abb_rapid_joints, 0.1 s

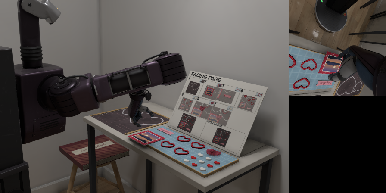R joints 114 44 -118 123 87 -58 -72, 459 -121 121, 69 -17 -70, -54 53 -66, 36, tips 13 6 105, 13 71 106, 5 37 63, -8 34 56, -18 33 51. Torso joints 598. Base. Camera -440 -921 564, 72 64 -27, 67 -74 1
MoveAbsJ [113.5,44.5,-118.2,122.7,87.1,-58.1,-71.6], vmax, fine, tool0;
g_MoveTo 35.5;
Set_thumb [12.8,5.9,104.6];
Set_index [12.8,71.3,105.7];
Set_middle [4.9,36.6,62.5];
Set_ring [-8.3,34.0,55.8];
Set_little [-18.0,32.6,50.5];
Set_torso [597.6];
Set_base [0.0,0.0,0.0];

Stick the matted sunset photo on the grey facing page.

MoveAbsJ [112.4,39.8,-120.0,125.8,79.3,-60.0,-67.6], vmax, fine, tool0;
g_MoveTo 20.1;
Set_thumb [12.8,18.4,104.6];
Set_index [12.8,60.8,105.7];
Set_middle [5.3,36.8,62.7];
Set_ring [-8.3,34.0,55.6];
Set_little [-17.6,32.8,51.1];
